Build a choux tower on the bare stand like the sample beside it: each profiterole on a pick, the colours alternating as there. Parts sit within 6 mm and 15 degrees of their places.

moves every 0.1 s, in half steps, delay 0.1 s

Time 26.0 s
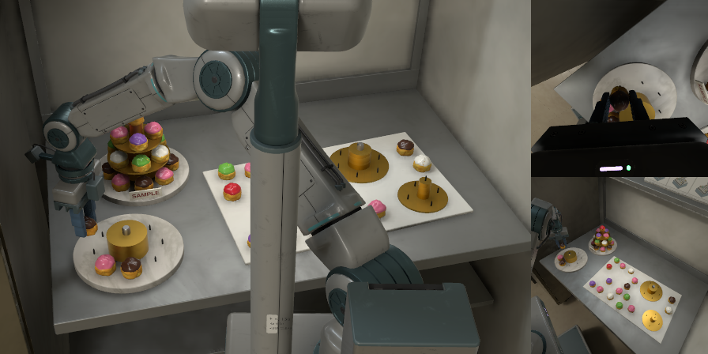C537 R416746530500600499525501597032e490646505

R510538497
R508548497
R504544498
R502536500e495520513
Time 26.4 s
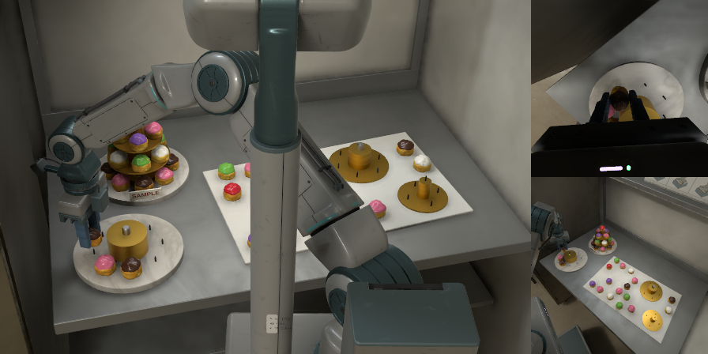C537 R417756529500600499525501597032e488650507

R502528500
R502520500
R500516498
R500510500
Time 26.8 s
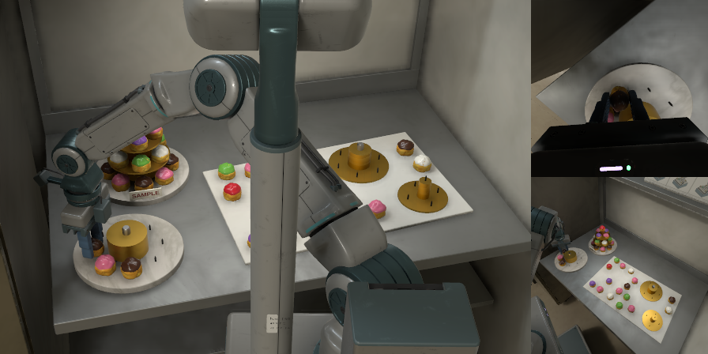C537 R418761529500600499525501597032e488653508

R500506502
hold
hold
R500500500500500500515
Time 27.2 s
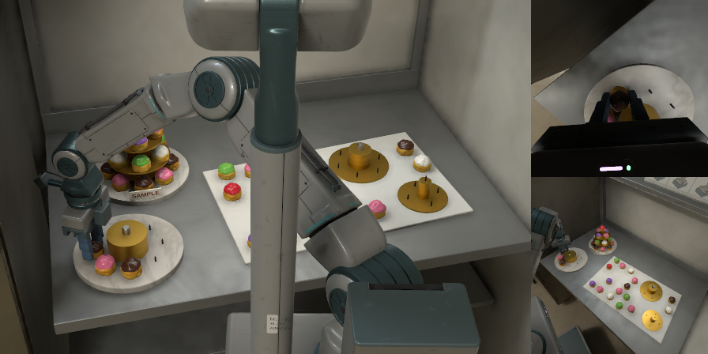C537 R417761529500600499525501597032e487653508

hold
hold
hold
R502486500
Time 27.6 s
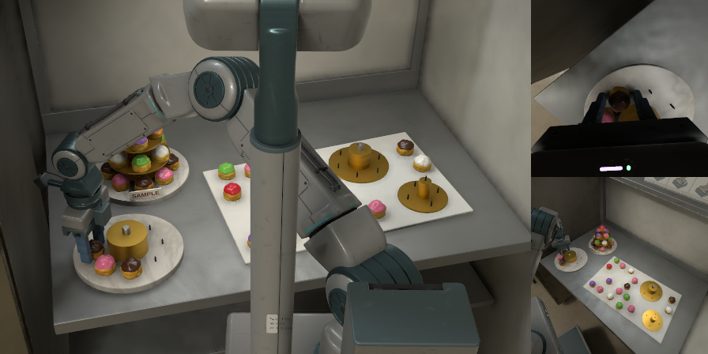C537 R417761529500600499525501597047e487653508

R502462500
R508440501500500500505
R520428502
R543434508500500498500
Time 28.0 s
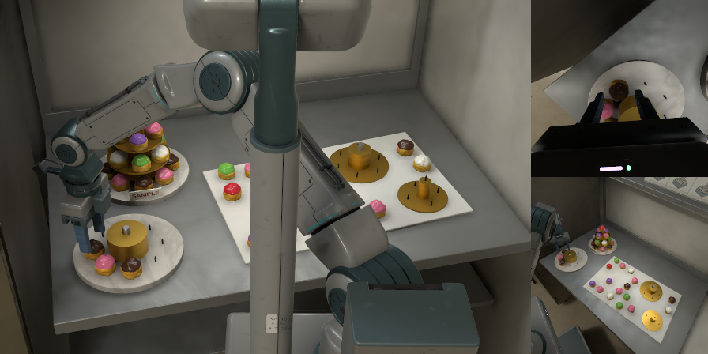C537 R419750529500600499525501597052e492646506

R570452513
R588476516500500498500
R598494517500500496500
R600506517
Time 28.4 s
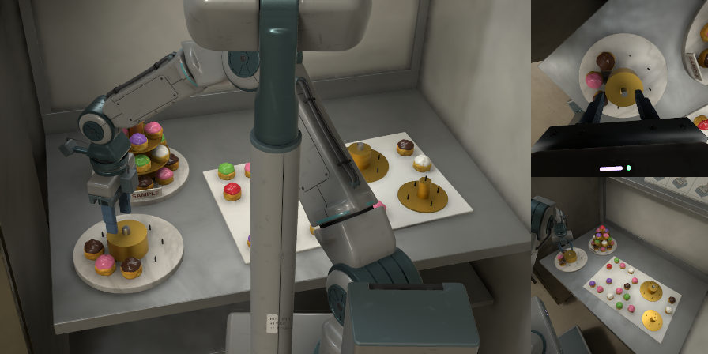C537 R437744532502600499525500597052e504635505

R600510517498500496500
R602510518
R602512518
R600512519500500496500e557482503
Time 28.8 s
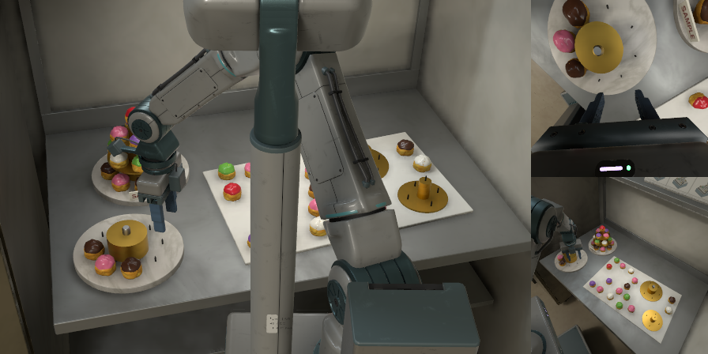C537 R459746536503600498525501597052e516629505

R600510517
R600510519500500496500
R602510516
R600512517498500496500
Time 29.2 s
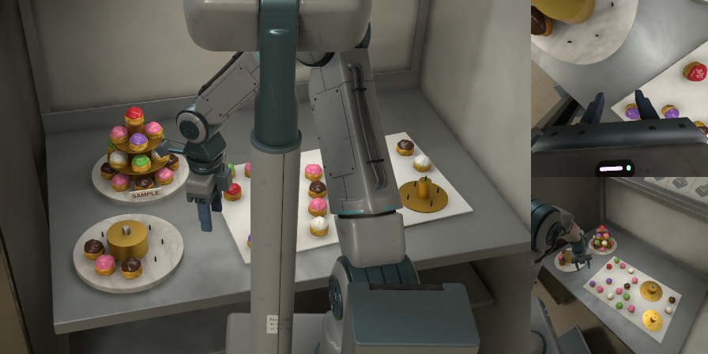C537 R482748540505600498525500597052e528626505

R602512518
R600510519
R596510517500500498500
R584512514
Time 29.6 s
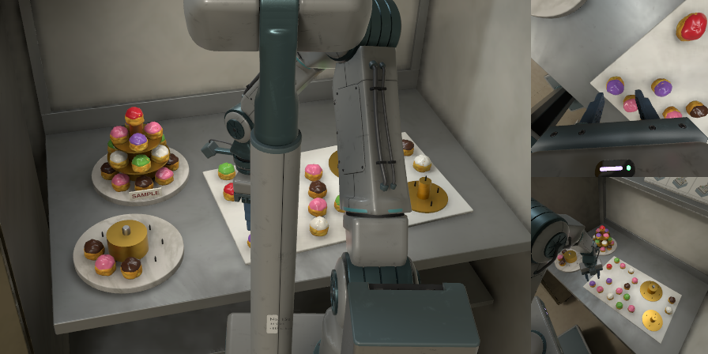C537 R506751544507600497525501597052e538624504

R563512512500500498500
R539508506
R514502503
hold
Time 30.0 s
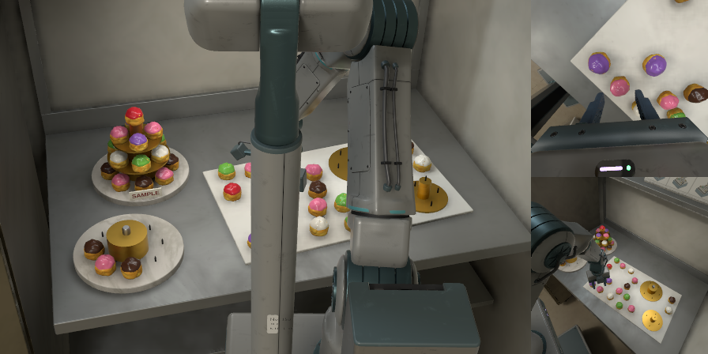C537 R513752545507600497525501597052e543624504

hold
R500500500
R500510500
R500530500
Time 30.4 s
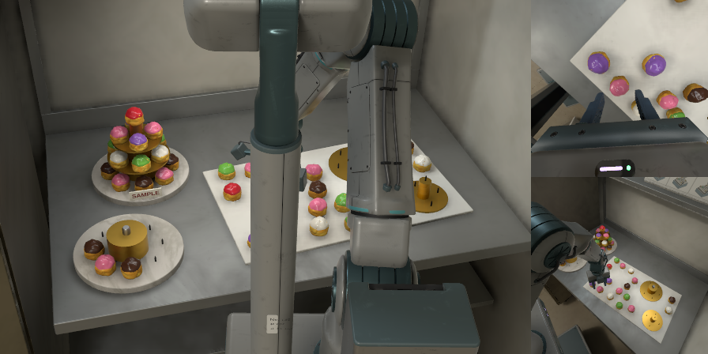C537 R512754545508600497525501597052e542625505

R500542500
R500540500
R500530498
R500520500
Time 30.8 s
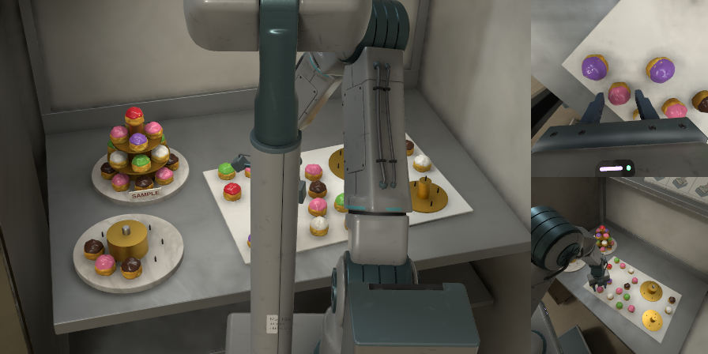C537 R512761545508600497525501597052e540629510

R500512500
hold
hold
R500500500500500500493
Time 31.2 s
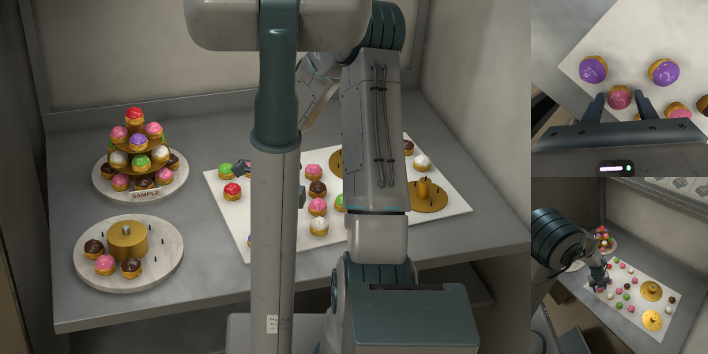C537 R512763545508600497525501597052e540630511

hold
R500500500500500500493
hold
R500500500500500500493
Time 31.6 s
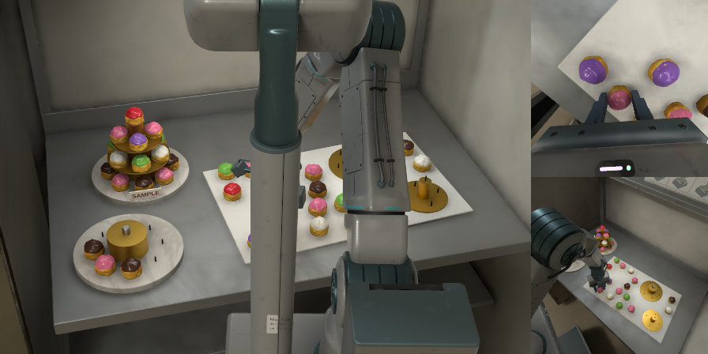C537 R512763545508600497525501597039e539630511

hold
hold
R502500500500500500493
hold
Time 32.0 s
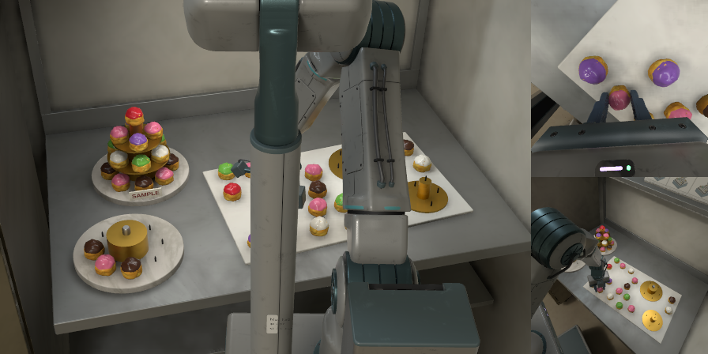C537 R512763545508600497525501597035e539630511

hold
R500500500
R498496498500500500495
R488476497
R477454494
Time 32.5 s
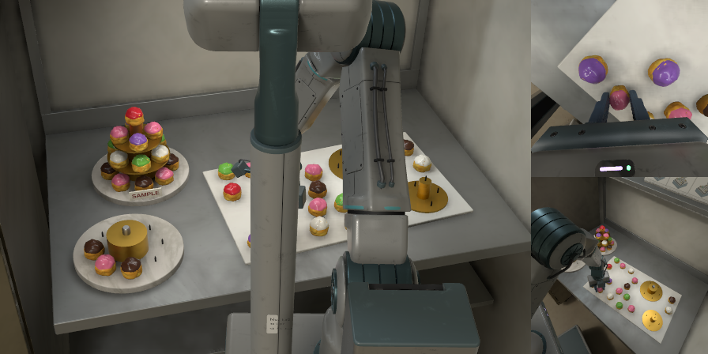C537 R511761544508600497525501597033e539629510

R469448491
R461454488
R438470482
R417482474
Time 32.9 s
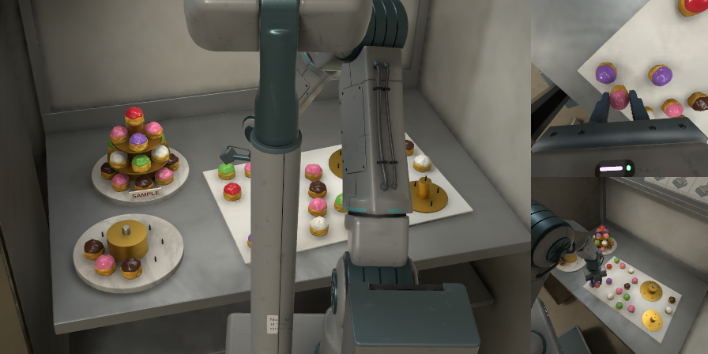C537 R504752543508600497525501597032e537624504

R403490471
R399490470
R399490470e450512503
R398492468500500500500e450514503
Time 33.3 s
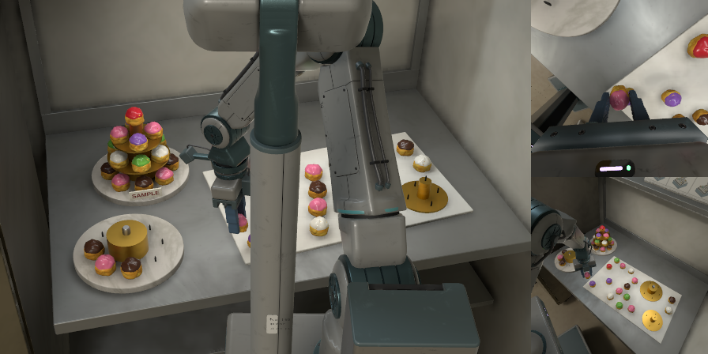C537 R480749535508600497525501597032e525626504

R399492470e446516501
R399492470e444518499
R401490469e445520497
R407490471
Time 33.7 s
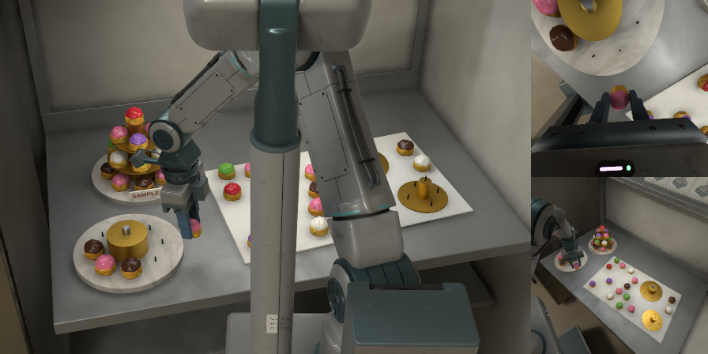C537 R461748530508600497525501597032e513630504

R423492477
R446496483
R473498493
hold
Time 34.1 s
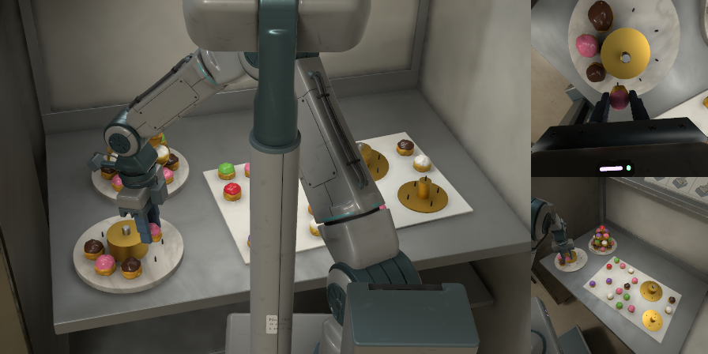C537 R446746525508600497525501597032e506633503

hold
R502498500
hold
hold
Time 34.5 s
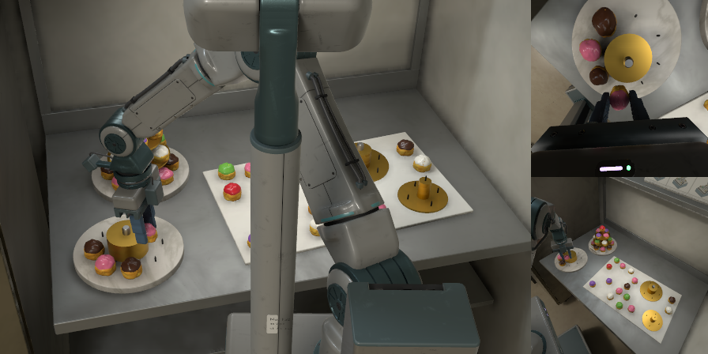C537 R446746525508600497525501597032e506633503

hold
hold
R508518497
R516538494
R516546496
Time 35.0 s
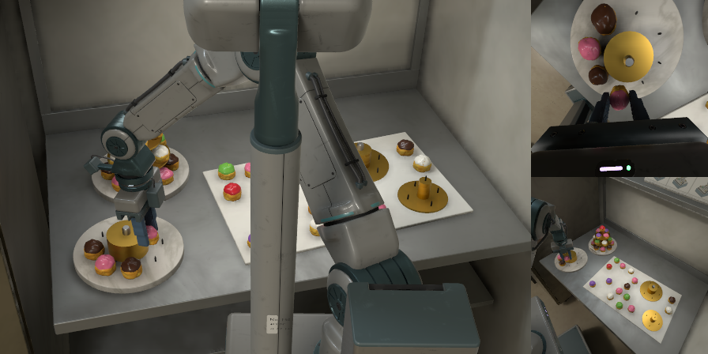C537 R447750525508600497525501597032e506634504

R510544499
R506538497
R502528498
R500520500
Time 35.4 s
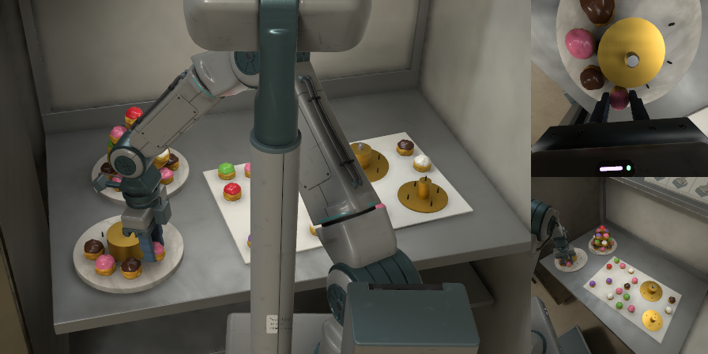C537 R449759524508600497525501597032e503637506

R500516502
R500510502
R500506500
hold
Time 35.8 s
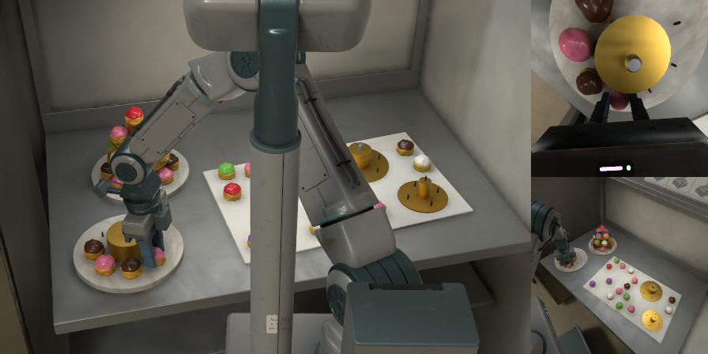C537 R449761524508600497525501597032e502639507

hold
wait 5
R500502500500500500514
hold
hold
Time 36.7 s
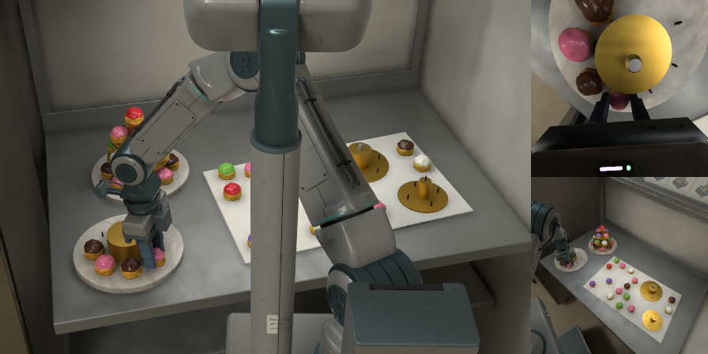C537 R449761524508600497525501597046e502639507

hold
R500486500500500500506
R500462502
R507450509500502500500
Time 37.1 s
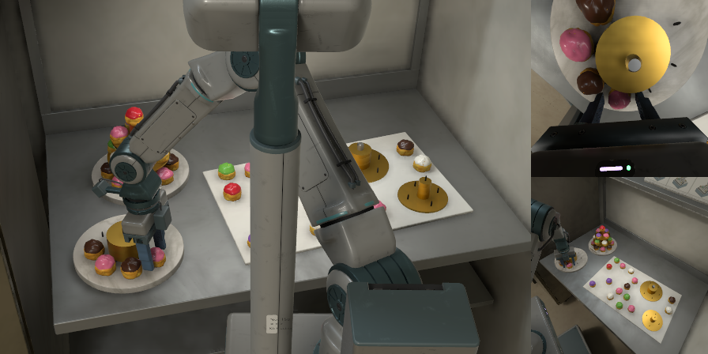C537 R449756525508600497525501597052e503637506

R516456521500504500500
R524474542500506502500
R536490563500508502500
R548498578500510502500
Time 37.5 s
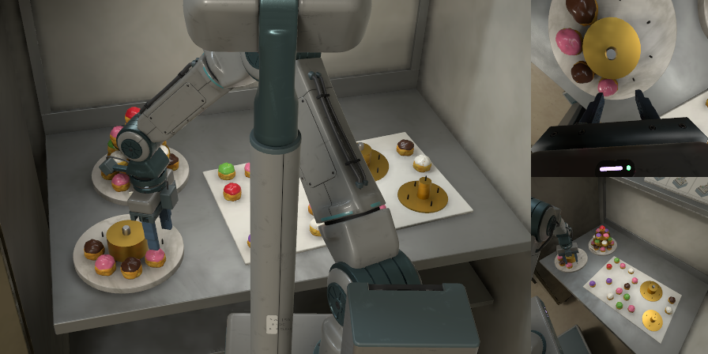C537 R454751533507600497529501596052e510634507

R552502585500510502500
R555502589502512502500
R555502591502512504500
R555502589502512504500e541520534
